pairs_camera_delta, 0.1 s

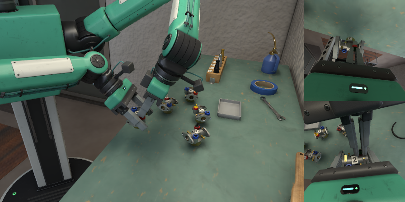R -18 50 700, 70 68 22, -20 48 -85, 70. L -25 28 669, -46 72 52, -20 49 -85, 7. Camera 495, 1 -87 -50

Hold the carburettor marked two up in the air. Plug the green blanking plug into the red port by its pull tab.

R: position x=+0 y=+1 z=+1 rotation rx=+0.1 ry=+0.0 rz=+0.0 grip=-10 | L: position x=+0 y=-1 z=+0 rotation rx=+0.0 ry=-0.1 rz=+0.1 grip=+13
